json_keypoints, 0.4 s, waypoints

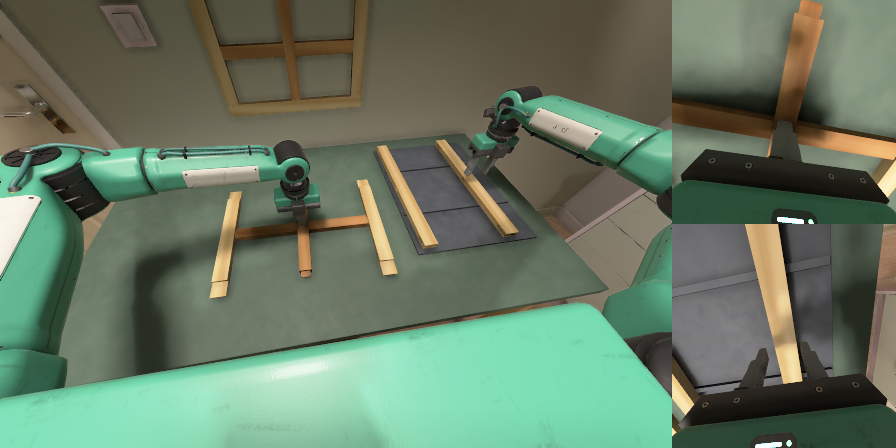R 626 -547 873, -1 0 -100, 1 -100 0, 47. L 537 26 830, 0 0 -100, 1 -100 0, 0. Base. Head -9 53. Camera 124 -12 1344, 60 -9 -80, -15 -99 0
{"right": {"points": [626.9, -546.5, 992.8, 625.5, -512.9, 872.8, 626.1, -580.4, 872.9]}, "left": {"points": [537.0, 25.5, 949.9, 537.2, 15.5, 829.9, 537.1, 35.5, 829.9]}, "base": [0.0, 0.0, 0.000], "head": [-0.149, 0.920]}

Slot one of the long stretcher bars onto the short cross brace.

{"right": {"points": [667.3, -546.3, 970.8, 665.6, -513.6, 850.5, 666.2, -581.1, 851.1]}, "left": {"points": [537.9, 25.7, 930.1, 537.3, 15.6, 810.1, 537.1, 35.7, 810.1]}}
